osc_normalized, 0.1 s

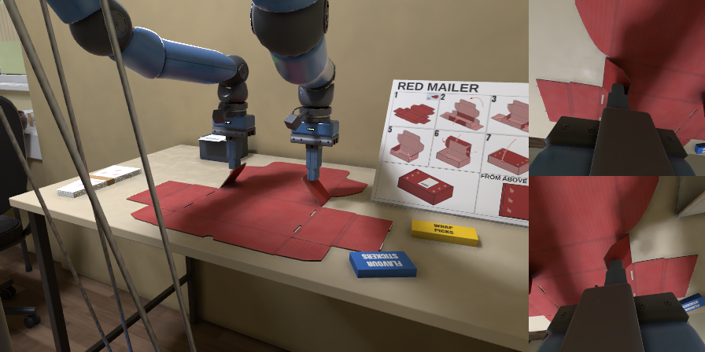R 573 -105 65, 0 0 -100, -1 -100 0, 0. L 573 104 64, 0 0 -100, -1 -100 0, 0. Base. Camera -215 -384 325, 85 44 -30, 46 -89 0

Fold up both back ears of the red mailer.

[0.000, 0.037, -0.055, 0.000, 0.000, 0.000, 1.00, 0.000, -0.036, -0.053, 0.000, 0.000, 0.000, 1.00, 0.000, 0.000, 0.000]
